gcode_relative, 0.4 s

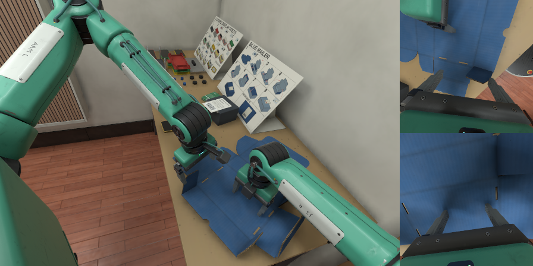R 564 -52 15, 1 0 -100, -1 -100 0, 90. L 488 105 88, 20 -1 -98, -98 2 -20, 110. Base. Camera 211 -136 573, 54 49 -68, 73 -68 8

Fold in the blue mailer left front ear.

T1 G91 G1 X0.0 Y0.0 Z0.0 A0.0 B0.0 C0.0 S89.8
T2 G91 G1 X38.3 Y-0.7 Z9.3
